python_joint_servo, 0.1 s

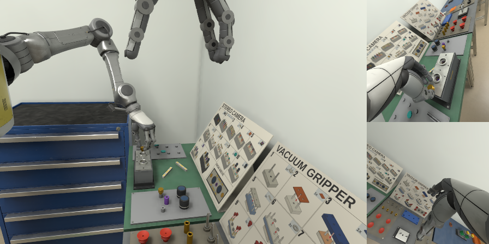R joints 81 84 -40 98 -93 92 -146, 569 -335 499, 0 0 -100, 100 0 0, 104, tips 9 -10 133, 25 112 135, 7 113 135, -11 113 131. L joints 96 71 -140 120 -17 -14 113, 528 225 94, 0 -1 -100, -74 67 -1, 22, tips 15 -31 134, 26 -70 135, 6 -70 135, -11 -43 71. Torso joints 792. Base. Camera 516 -672 509, 19 93 -32, 98 -18 4
right.servo_j([1.417, 1.473, -0.693, 1.717, -1.624, 1.610, -2.547])
right.gripper.move(0.104)
right.move_thumb(0.009, -0.010, 0.133)
right.move_index(0.025, 0.112, 0.135)
right.move_middle(0.007, 0.113, 0.135)
right.move_ring(-0.011, 0.113, 0.131)
left.servo_j([1.684, 1.238, -2.436, 2.095, -0.293, -0.241, 1.977])
left.gripper.move(0.022)
left.move_thumb(0.015, -0.031, 0.134)
left.move_index(0.026, -0.070, 0.135)
left.move_middle(0.006, -0.070, 0.135)
left.move_ring(-0.011, -0.043, 0.071)
torso.move(0.792)
base.move(0.000, 0.000, 0.000)

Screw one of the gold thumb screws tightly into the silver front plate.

right.servo_j([1.421, 1.471, -0.693, 1.714, -1.625, 1.614, -2.547])
left.servo_j([1.628, 1.210, -2.369, 2.299, 0.061, -0.775, 2.045])
torso.move(0.791)
base.move(0.000, 0.000, 0.001)
